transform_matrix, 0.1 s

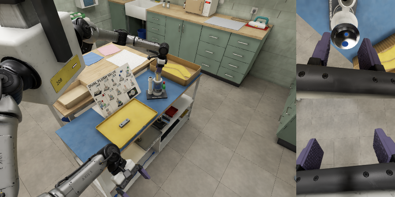R 472 -313 324, 75 -34 -57, -41 -91 0, 94. L 421 587 282, -18 -3 -98, -21 98 1, 52. Base. Camera 552 -516 1012, -14 71 -69, 98 19 0
right matrix: 0.521 -0.414 0.746 0.472 -0.238 -0.910 -0.339 -0.313 0.820 0.000 -0.573 0.324; gripper: 0.094
left matrix: -0.962 -0.206 -0.180 0.421 -0.204 0.978 -0.030 0.587 0.182 0.008 -0.983 0.282; gripper: 0.052
base: 0.000 0.000 0.000

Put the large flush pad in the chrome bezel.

right matrix: 0.520 -0.414 0.747 0.472 -0.236 -0.910 -0.341 -0.312 0.821 0.001 -0.571 0.324
left matrix: -0.962 -0.206 -0.178 0.421 -0.203 0.978 -0.038 0.588 0.182 -0.001 -0.983 0.316; gripper: 0.077
